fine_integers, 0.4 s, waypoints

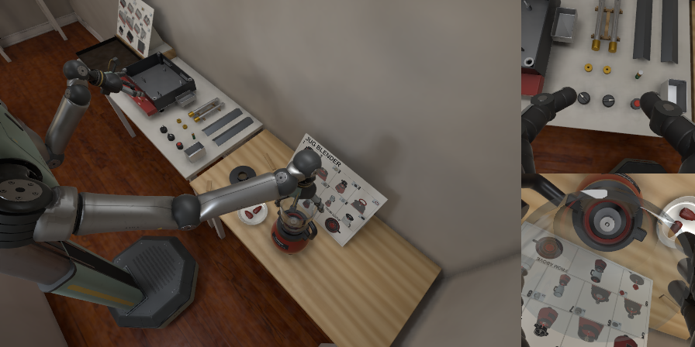R 638 -513 319, 0 -2 -100, -48 88 -2, 126, tips 0 -82 141, 23 62 147, 0 67 147, -23 61 147. L 507 308 375, 67 4 -74, 4 -100 -1, 53, tips 0 37 145, 23 -100 131, 0 -34 146, -23 -98 133. Base. Camera 273 -715 1131, 37 39 -84, 73 -69 0
63819,-51287,31925,7778,-30416,256,12610,0,-8182,14118,2303,6190,14677,0,6674,14677,-2303,6136,14696,50747,30826,37520,-29064,-595,-11254,5334,0,3662,14481,2303,-10004,13149,0,-3442,14642,-2303,-9768,13345,0,0,0

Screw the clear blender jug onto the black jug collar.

64077,-51484,31362,-6686,-30690,252,11604,0,-5479,15019,2303,3960,14873,0,5467,14973,-2303,4045,14859,50794,30842,37502,-29061,-591,-11240,5398,0,3672,14484,2303,-10272,12884,0,-3416,14647,-2303,-10230,12879,1,-6,3
